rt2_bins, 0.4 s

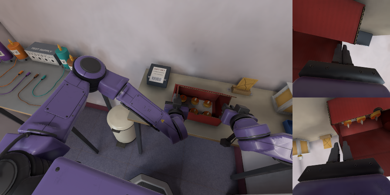R 503 -209 136, 82 3 -57, 0 100 5, 15. L 522 1 98, 94 8 -33, -10 99 -4, 6. Base. Camera 119 22 614, 56 18 -81, 30 -95 0

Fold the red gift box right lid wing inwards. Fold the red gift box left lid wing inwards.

0 148 87 165 114 165 139 243 127 131 123 139 118 117 255 128 128 128
